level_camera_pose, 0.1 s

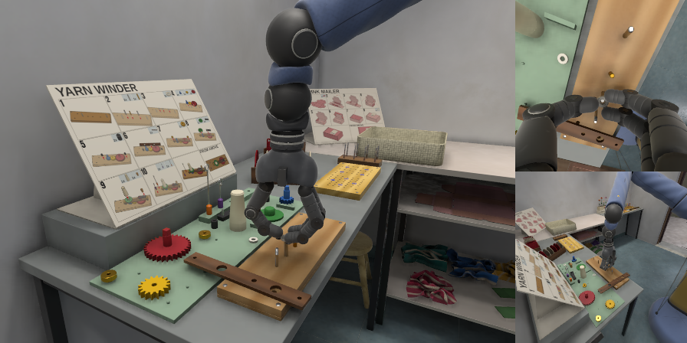R 52 314 592, 0 100 0, 97 0 -23, 5, tips 0 -15 158, 15 14 160, -15 12 160. Base. Camera 373, 0 29 96, 100 0 0
R513578398500600500597500477005t500500500i500500500m500500500 B500500500

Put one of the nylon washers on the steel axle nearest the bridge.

R513579398500600500597500477002t500502499i500497499m500499500
